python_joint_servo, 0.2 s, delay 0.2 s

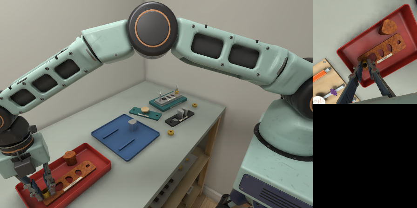R joints -31 69 22 54 -24 62 69, 531 429 36, -1 -1 -100, -31 -95 1, 19. Torso joints 433. Base. Camera 98 471 514, 51 -68 -52, -80 -61 1
arm.servo_j([-0.540, 1.202, 0.387, 0.938, -0.417, 1.079, 1.212])
arm.gripper.move(0.019)
torso.move(0.433)
base.move(0.000, 0.000, 0.000)

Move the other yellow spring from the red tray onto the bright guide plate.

arm.servo_j([-0.533, 1.169, 0.390, 0.954, -0.410, 1.096, 1.208])
arm.gripper.move(0.015)
base.move(0.000, 0.000, -0.001)
